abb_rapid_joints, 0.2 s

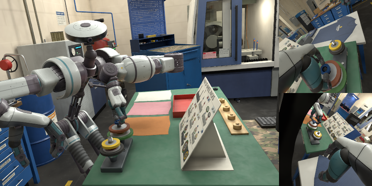R joints -11 94 53 80 127 -92 -74, 583 -656 226, 0 -1 -100, 32 95 -1, 58, tips 21 18 154, 30 97 155, 6 97 155. L joints 120 12 -86 126 53 -90 85, 506 -218 129, 3 -2 -100, -88 48 -4, 20, tips 25 -30 134, 26 -85 135, 9 -56 79. Torso joints 384. Base. Camera 1184 -946 546, -57 77 -28, 82 57 -11
T_ROB_R: MoveAbsJ [-11.0,94.3,53.4,80.2,127.0,-92.3,-73.6], vmax, fine, tool0;
T_ROB_R: g_MoveTo 58.4;
T_ROB_R: Set_thumb [21.5,18.3,153.6];
T_ROB_R: Set_index [30.3,97.3,154.9];
T_ROB_R: Set_middle [5.7,97.1,154.8];
T_ROB_L: MoveAbsJ [120.4,12.1,-86.5,126.4,52.5,-89.7,84.8], vmax, fine, tool0;
T_ROB_L: g_MoveTo 19.8;
T_ROB_L: Set_thumb [24.7,-30.1,133.8];
T_ROB_L: Set_index [25.7,-84.6,134.9];
T_ROB_L: Set_middle [8.6,-56.1,78.9];
Set_torso [383.7];
Set_base [0.0,0.0,0.0];

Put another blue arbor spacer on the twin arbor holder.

T_ROB_R: MoveAbsJ [-10.9,94.3,53.5,80.2,127.0,-92.4,-73.5], vmax, fine, tool0;
T_ROB_R: g_MoveTo 58.8;
T_ROB_R: Set_thumb [21.5,18.1,153.7];
T_ROB_R: Set_index [30.2,97.5,154.9];
T_ROB_L: MoveAbsJ [120.8,12.1,-87.1,126.6,52.5,-89.3,85.3], vmax, fine, tool0;
T_ROB_L: g_MoveTo 4.3;
T_ROB_L: Set_thumb [25.0,-32.9,132.9];
T_ROB_L: Set_index [26.4,-80.3,133.6];
T_ROB_L: Set_middle [8.6,-56.2,79.0];
